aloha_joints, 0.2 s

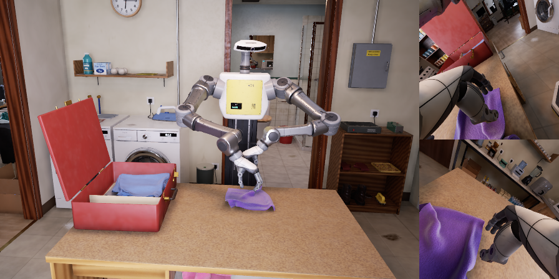R joints 68 27 -72 75 88 -47 -25, 706 31 111, 1 0 -100, 21 98 0, 47, tips 13 19 134, 25 82 135, 6 83 135, -11 83 132. L joints 51 47 -74 122 57 -45 6, 495 25 109, 0 -5 -100, -18 98 -5, 47, tips 13 -19 134, 25 -82 136, 7 -83 136, -12 -83 131. Torso joints 809. Base. Camera 2147 -31 729, -96 -8 -27, -9 100 1
[0.885, 0.828, -1.295, 2.131, 0.994, -0.789, 0.101, 0.46, 0.013, -0.019, 0.134, 0.025, -0.082, 0.136, 0.007, -0.083, 0.136, -0.012, -0.083, 0.131, 1.182, 0.474, -1.261, 1.304, 1.529, -0.815, -0.431, 0.46, 0.013, 0.019, 0.134, 0.025, 0.082, 0.135, 0.006, 0.083, 0.135, -0.011, 0.083, 0.132, 0.809, 0.000, 0.000, 0.000]

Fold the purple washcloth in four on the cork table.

[0.905, 0.801, -1.297, 2.128, 0.987, -0.816, 0.119, 0.46, 0.014, -0.018, 0.134, 0.025, -0.082, 0.136, 0.007, -0.083, 0.136, -0.012, -0.083, 0.131, 1.174, 0.517, -1.243, 1.333, 1.552, -0.833, -0.464, 0.46, 0.014, 0.019, 0.134, 0.025, 0.083, 0.135, 0.006, 0.082, 0.135, -0.011, 0.084, 0.132, 0.809, 0.000, 0.000, 0.000]
